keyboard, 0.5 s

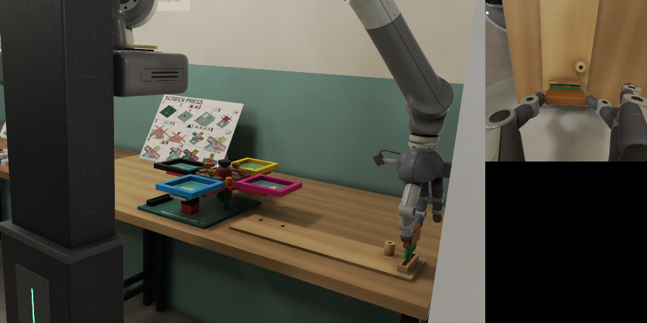R 399 361 1014, 1 100 0, 56 -1 83, 74, tips 0 -51 176, 30 106 171, 0 47 178, -30 103 173. Base. Camera 1267, 1 22 97, 100 -5 0

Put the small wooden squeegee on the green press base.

> a6 r8 w3 q2 x15
